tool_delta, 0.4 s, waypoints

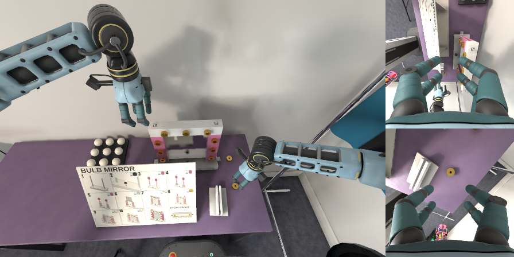R 213 654 251, 0 100 -1, 84 1 54, 57, tips 18 -37 131, 19 37 131, -19 37 131, -19 -37 131. L -146 344 313, -1 100 0, -3 0 100, 30, tips 18 23 131, 19 -23 131, -19 -23 130, -19 23 131. Base. Head -2 52. Camera 1546, 0 79 61, 100 0 0

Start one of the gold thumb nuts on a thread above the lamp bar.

R503516582499501440501i500501500m500500500r500500500 L500500500t500500500i500500500m500500500r500501500 B500500500
